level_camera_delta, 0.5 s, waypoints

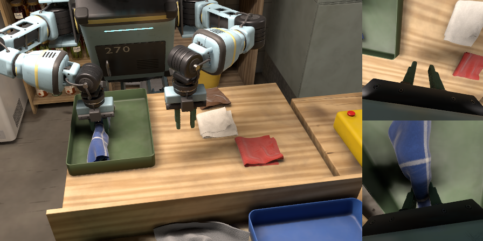R -275 806 963, 3 100 -1, 99 -2 12, 27. L 3 700 870, -1 100 1, 99 0 13, 30. Base. Camera 832, -1 62 78, 100 1 0

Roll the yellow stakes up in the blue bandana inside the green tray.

R494496500503500479495 L500500500 B500500500
